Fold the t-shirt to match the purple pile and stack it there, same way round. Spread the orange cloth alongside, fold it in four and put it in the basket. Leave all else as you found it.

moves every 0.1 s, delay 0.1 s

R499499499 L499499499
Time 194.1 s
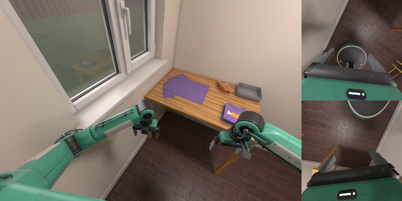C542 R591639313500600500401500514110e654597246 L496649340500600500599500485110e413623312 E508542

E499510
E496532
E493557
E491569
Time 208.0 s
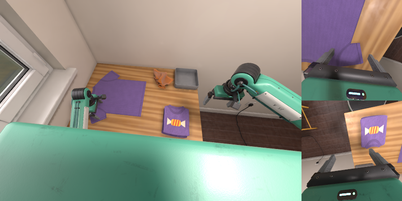C560 R587633322500600500401500510110e653591257 L411684335505600504500504400110e418649242 E506560

L475510478497507504500e502500486
L480507483498505503500e501500490
L486505487499504502500e501500493
L491502491e501500496
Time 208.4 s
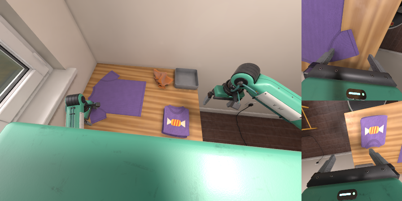C560 R587633322500600500400500510110e653591257 L402688328501600501491501400110e419649237 E506560

L496500495499501501500
L499500498
hold
hold
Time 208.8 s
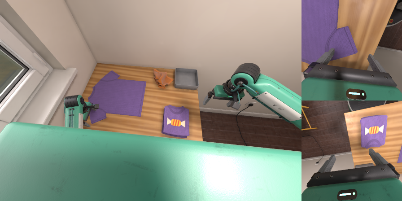C560 R587633322500600500400500510110e653591257 L401688327500600500490500400110e419649236 E506560

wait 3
L499499499
hold
hold
R487502500500503500497 L500499499500500500497
R475505501500507500493 L500499499500500500493
R467507503500509500500
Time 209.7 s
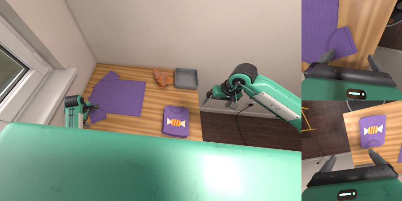C560 R582635323500600500401500515103e650595261 L401688327500600500490500400103e419649237 E506560

R464509503500510500495 L499500499500500500495
R461510503500511500500e478516527
R460511503500512500495e478511529 L499499499501500500495
R457512503501513500500e477508532
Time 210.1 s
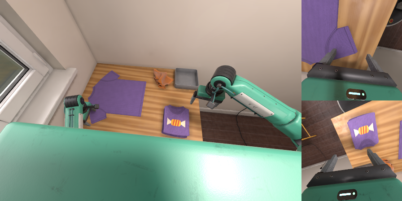C560 R566639324500600500405500531093e641602272 L401688327500600500490500400093e419649236 E506560

R455513503501514500494e472513531 L500500499500500500494
R454514504500515500500e469513530
R453516504500515500493e467512529 L500499499500500500493
R453517504500516500500
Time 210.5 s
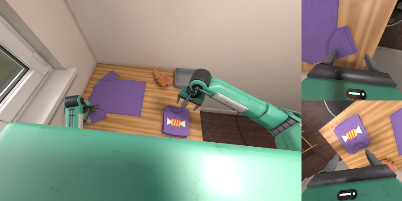C560 R547646326501600500414501551080e628607285 L401688326500600500490500400080e419649236 E506560

R453517504500516501493e462517522 L500499499500500500493
R454518504501517501500e461516519
R455519504501517500494e459518515 L500499499500500500494
R455520504500517500500e461513515
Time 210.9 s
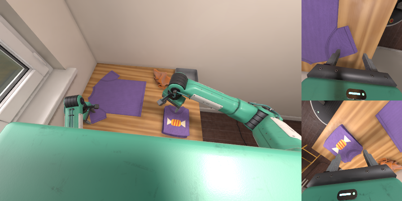C560 R527654329500600500430500571067e611615293 L401688326500600500490500400067e419649236 E506560

R457520504500518500493e463507516 L500500499500500499493
R460520505501518500500
R461521504501517501493 L501499499500500500493
R463521504501517501500 L501498499
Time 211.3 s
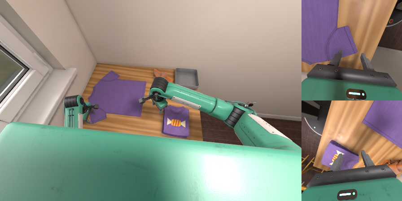C560 R509664331501600500451501587053e595620298 L401688326500600500490500400053e419649236 E506560

R466521503500517500494 L501499499500500500494
R469520503500516500500
R472520504501515501495 L500499499501500500495
R475519504501515501500
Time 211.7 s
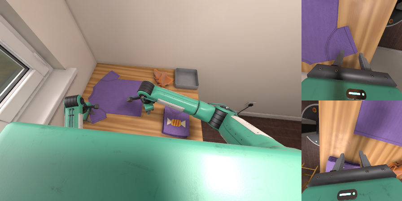C560 R495673333500600499474501596042e580625298 L401688326500600500490500400042e419649236 E506560

R477519503501514500495 L501499499500500500495
R479518502501513500500e474509493
R482517502500513500496 L501499499500500501496
R484515502500512501500
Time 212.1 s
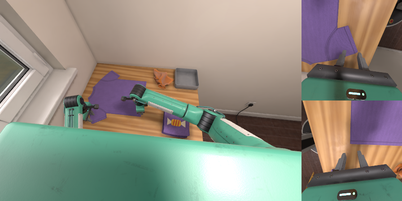C560 R485681335501600499494501600033e569628295 L402688326500600500490500400033e419649236 E506560

R486514502501510501497 L501498499500500500497
R488512502501509500500e486499502
R491510501500508500500e490494507
R495505501e495495506
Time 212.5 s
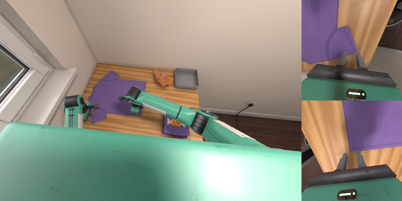C560 R480687336500600499509501600030e563628296 L402688326500600500490500400030e419649236 E506560

hold
hold
hold
hold
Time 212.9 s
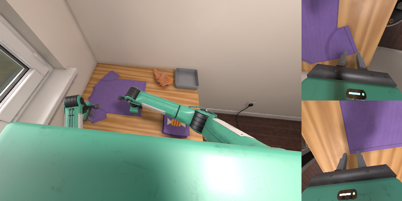C560 R479688336500600499509501600030e563627296 L402688326500600500490500400030e419649236 E506560

hold
R501499498 L501499499
L502499499
hold
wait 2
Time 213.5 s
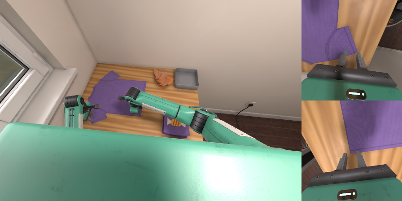C560 R479688336500600499509501600030e563627296 L402688326500600500490500400030e420649236 E506560

R501500499 L500500499
R502502500 L500502499
R502504501 L500504500
R502504501 L500504500
R502504501501501500500 L500503500
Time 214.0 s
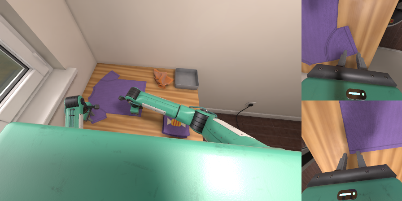C560 R480689337500600499509501600030e563628296 L402690327500600500490500400030e419649236 E506560

R503505501 L500504499
R503505500 L500504499
R502504501 L500504500
R502504501 L500504500
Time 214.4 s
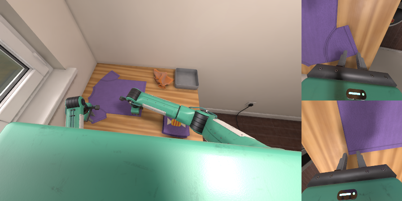C560 R480692338500600500510500599030e563628296 L401692327500600500490500400030e419649236 E506560

R502504501 L500504500
R502504501 L500504500
R502504501 L500504500
R502504501 L500504500
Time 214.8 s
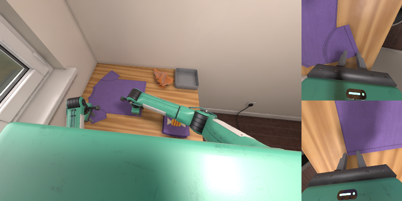C560 R481694338500600500510500599030e563628295 L401694327500600500490500400030e419649236 E506560

R502505501 L500504499
R502505501 L500503499
R502504500 L500503499
R501502499 L500503500
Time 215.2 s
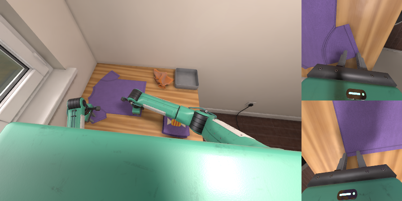C560 R481696339500600500510500599030e562628295 L401696327500600500490500400030e419649236 E506560

R501502499 L501503500
R501502499 L501502499
R501503499 L501502499
R501503499 L501502499e504501502
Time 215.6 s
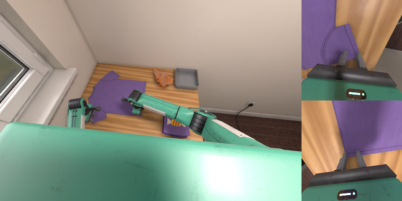C560 R482698339500600500510500599030e562628295 L400698328500600500490500400030e419649236 E506560

R501503499 L501502499
R501502499 L501502499
R500502499 L500502499
R500502499 L500503499
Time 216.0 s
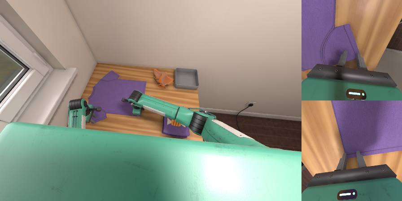C560 R481699339500600500510500599030e562629295 L400699328500600500490500400030e420649236 E506560

R501502499 L500503499
R501503499 L501502499
R501499499 L501499499
hold
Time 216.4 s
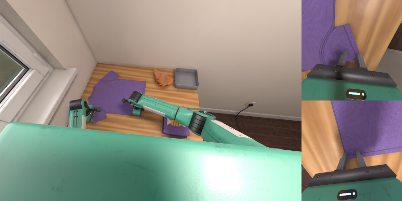C560 R481700339500600500510500599030e561629295 L400700328500600500490500400030e420649236 E506560

hold
hold
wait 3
R501500499 L501500499
R501501499 L501501499
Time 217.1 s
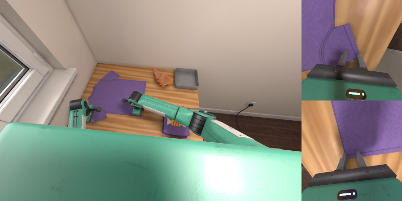C560 R482700339500600500510500599030e562629295 L400700328500600500490500400030e420649236 E506560

R500502499
R500503499
R501503499 L500502499
R501503499
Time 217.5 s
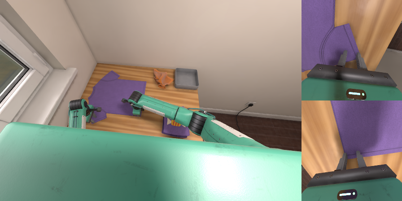C560 R481701339500600500510500599030e561629295 L400700328500600500490500400030e420649237 E506560

hold
L501501499
R501502499
R501502499500500500496 L501502499500500500496
R501502500
R501502501500500501495 L501501500500500500496
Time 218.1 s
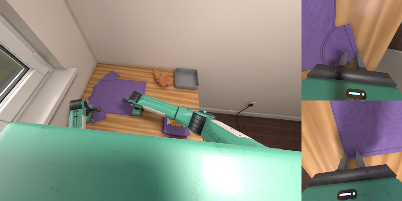C560 R481700340500600501510499599026e561629295 L400700328500600500490500400026e420649237 E506560

L501501501
R501502501500500500496 L501502501500500500495
R501502502 L501502502
R501502502500500500496 L501501502500500500496
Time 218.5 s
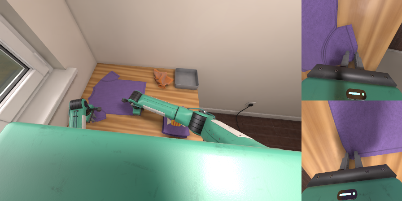C560 R481701340500600501510499599017e561628295 L400700329500600500490500400017e420649238 E506560

R501502502 L501501502
R501502502500500500497 L501501502500500500496
L501501502
R502502501500500500497 L501502502500500500497
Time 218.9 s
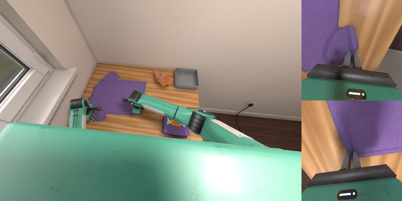C560 R481700341500600501510499599010e560628296 L400700330500600500490500400009e420649238 E506560

R502502502 L501501502
R502502502 L501501502500500500495
R501502502
R501502502 L501502501
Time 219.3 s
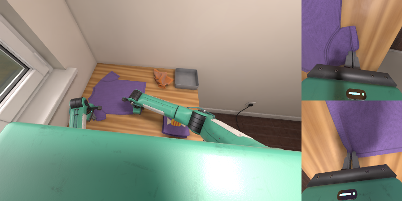C560 R481700342500600501510499599005e560628296 L400700330500600500490500400002e420649239 E506560

L501501501
hold
L501502500
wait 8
Re501498503
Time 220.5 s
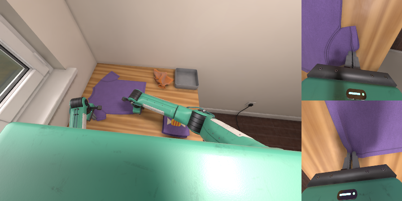C560 R481700342500600501510499599005e560628296 L400700331500600500490500400002e420649240 E506560

Re504490512
Re506481520
Re505477523
R501501500e503476523
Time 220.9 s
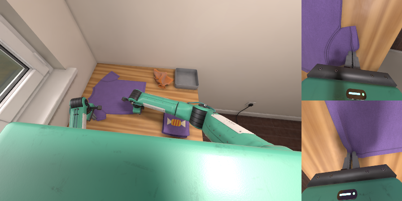C560 R481701342500600501510499599005e562621303 L400700331500600500490500400002e419649240 E506560

Re501475522
Re498474521
R502501500e497476518
R502500500499499501500e498485511 L501501500501500500500
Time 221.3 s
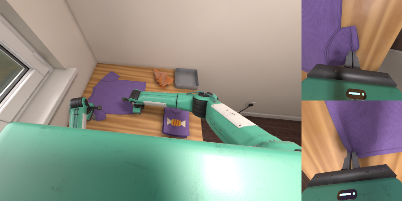C560 R481701342500600501510499599005e562610312 L400700331500600500490500400002e420649239 E506560

R502499500 L501499500
R501498499500500500500 L501495500501499500500
R501497499501500500500 L501492500502499500500
R501495499502500500500 L501488500503500500500
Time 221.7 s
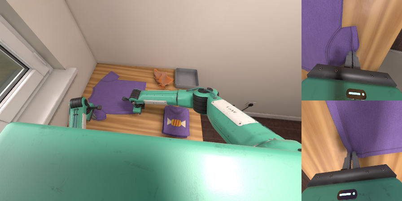C560 R482700342500600501509500600005e562609313 L401698330500600501491501400002e420649238 E506560

R501494500503500500500 L501485500503501500500
R501493500503500500500 L501483502503500500500
R501493500503500500500 L501482504503500500500
R501493501504500500500 L501481506503500500500
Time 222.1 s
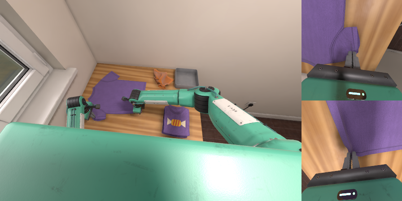C560 R482698342500600505510495599005e564607314 L401692332500600506491506401002e419649237 E506560

R501493502504500499500 L501481508504500500500e501501507
R501492503504500499500 L501481510504500500500e502501509
R501492503503500500500 L502482511503500499500e500501511
R501493504502500500500 L502482512503500500500e498500514
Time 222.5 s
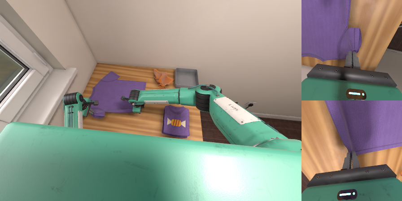C560 R482694344501599510509490599005e565606315 L401684336501599511491511401002e419649240 E506560

R501494504 L502484514502500500500e498500516
R501494504 L502485516e498499520
R502495505 L502486516
R502495505 L503487517
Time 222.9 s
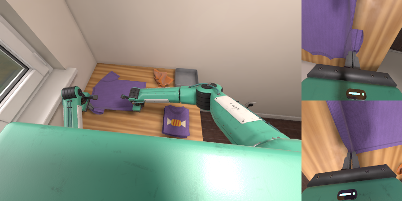C560 R482692346501599511509489599005e565604316 L402678343501599512491512401002e419649248 E506560

R501495505 L503488518499500500500
R501495506 L503490519
R501496506499500500500 L503491520
R502497506498500500500 L502493521499500501500
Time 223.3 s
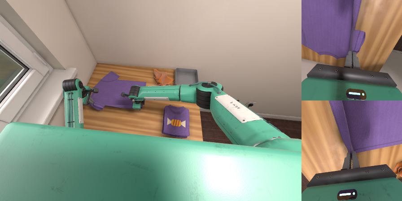C560 R482691349501599510509490599005e564603316 L403674351501599511491511401002e417648257 E506560

R502497506497500501500 L503494521498500501500e501495529
R502498506496500501500 L503496521496500500500e502494531
R502498506495500501500 L504497521495500500500
R501499506494500501500 L503499521494500501500
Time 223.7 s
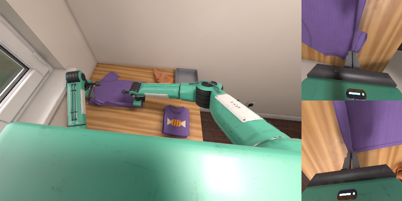C560 R483690352500600504510496599005e563603317 L404672361501600505491505401002e417645270 E506560

R501500506494500500500 L503501520494500501500
R501500505494500500500 L503502520494500501500
R501500505494500501500 L503503520494500501500
R502501506494500501500 L503505519495500501500
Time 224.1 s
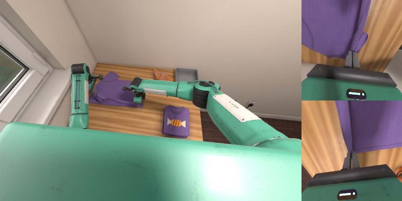C560 R483691355499600495510505599005e560603316 L405674370499600495491495401002e417641282 E506560

R502502506494500501500 L503507518495500501500
R501502505494500500500 L503508518494501501500
R502502505494500500500 L502509517494501500500
R501503504494500501500 L502511516494500500500
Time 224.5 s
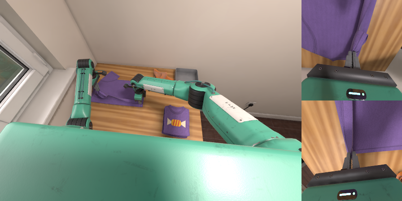C560 R483692358499599485509515598005e555603315 L405678378499599486490486401002e418635293 E506560

R502503504494500501500 L503512514494500501500
R501503503494500500500 L503513513494500501500
R502504503494500500500 L502514512495500501500
R501505502494500501500 L502515510495500501500
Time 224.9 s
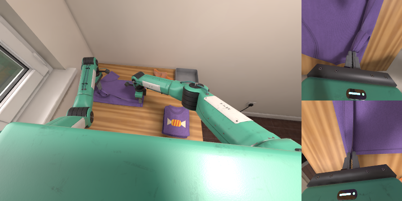C560 R483694360498597476509524597005e547603314 L406684385498597477491477403002e419628304 E506560

R501504501495500501500 L502514508495500501500
R501503500496500500500 L502511505496500501500
R502501500497500500500 L502507502497500500500
L501503500
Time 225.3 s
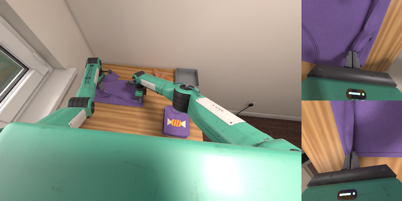C560 R483696361497595469509531595005e537603311 L406690388497595470491470405002e421621312 E506560

hold
L501498499500500501500
hold
hold
